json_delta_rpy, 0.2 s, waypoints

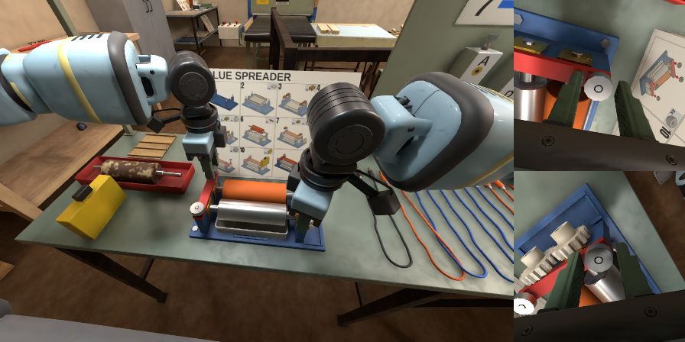R 402 -68 106, 1 0 -100, -92 39 -1, 35. L 516 150 106, 0 1 -100, 100 3 0, 35. Base. Head 6 46. Camera 206 8 428, 69 7 -72, 10 -100 0

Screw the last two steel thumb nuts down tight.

{"right": {"position": {"x": -0.1, "y": -0.2, "z": -0.1}, "rotation": {"roll": 0.0, "pitch": 0.0, "yaw": -0.4}, "grip": 0.01}, "left": {"position": {"x": -0.2, "y": -0.4, "z": 0.5}, "rotation": {"roll": 0.0, "pitch": 0.0, "yaw": -0.2}, "grip": 0.01}}
